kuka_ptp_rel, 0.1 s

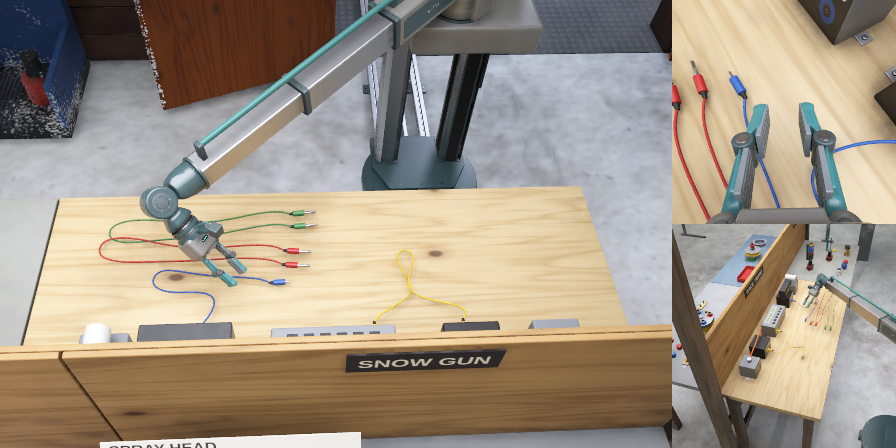R joints 48 83 274 272 46 -98 70, 808 -593 84, 38 64 -67, 88 -48 4, 28. Torso joints 671. Base. Camera 1583 -430 1328, -59 4 -81, 5 100 2

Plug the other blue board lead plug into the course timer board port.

PTP_REL {A1 -0.17, A2 -0.16, A3 2.0, A4 2.1, A5 -1.05, A6 -2.65, A7 -2.35}
